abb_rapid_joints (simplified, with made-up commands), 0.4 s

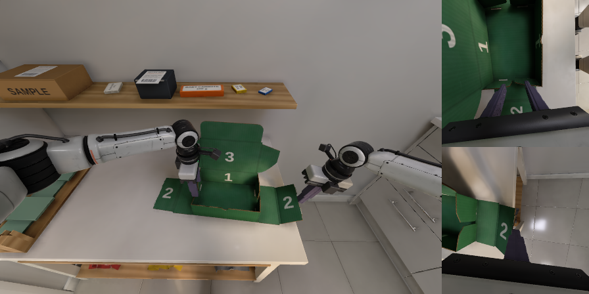R joints 60 61 -80 94 85 -67 36, 453 -303 813, 3 22 -98, -10 -97 -22, 0. L joints 76 24 -92 85 77 -80 -29, 488 94 846, 2 -1 -100, -100 3 -2, 52. Torso joints 402. Base. Head 0 44. Camera 148 -1 1376, 72 0 -69, 0 -100 0
T_ROB_R: MoveAbsJ [60.3,60.9,-79.9,93.7,84.9,-67.3,36.4], v10, fine, tool0;
T_ROB_R: g_MoveTo 0.0;
T_ROB_L: MoveAbsJ [75.7,24.3,-92.3,85.4,77.1,-79.9,-29.3], v10, fine, tool0;
T_ROB_L: g_MoveTo 51.7;
Set_torso [402.3];
Set_base [0.0,0.0,0.0];
Set_head [0.1,43.9];

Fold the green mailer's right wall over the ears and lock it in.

T_ROB_R: MoveAbsJ [58.5,64.1,-76.2,92.4,93.7,-65.5,28.3], v50, fine, tool0;
T_ROB_R: g_MoveTo 4.8;
T_ROB_L: MoveAbsJ [74.1,23.6,-93.3,83.5,76.7,-79.0,-30.3], v30, fine, tool0;
T_ROB_L: g_MoveTo 54.9;
Set_torso [401.0];
Set_base [0.0,0.1,0.0];
